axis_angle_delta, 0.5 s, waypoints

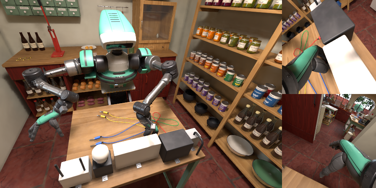R 479 -416 104, 31 -14 -94, 5 -98 17, 96, tips 15 -12 123, 21 106 124, 4 106 125, -13 107 122, -28 104 102. L 587 60 40, 12 -34 -93, 7 -93 35, 0, tips 16 -41 123, 24 -59 125, 6 -52 125, -10 -42 56, -22 -42 51. Base. Camera 980 -131 658, -77 28 -58, 30 95 5

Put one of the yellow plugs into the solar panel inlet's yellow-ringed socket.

right position: -0.1 0.1 0.1; rotation: -0.48 -0.88 -0.03 0.1; thumb: 0.0 0.0 0.0
left position: 0.0 0.4 0.4; rotation: 0.82 -0.02 0.58 0.3; gripper: 2.7; thumb: 0.0 1.6 0.1; index: 0.0 -0.8 0.0; middle: 0.0 -1.7 0.1; ring: 0.0 0.1 0.6; little: 0.1 0.2 0.6
base: 0.0 0.0 0.0
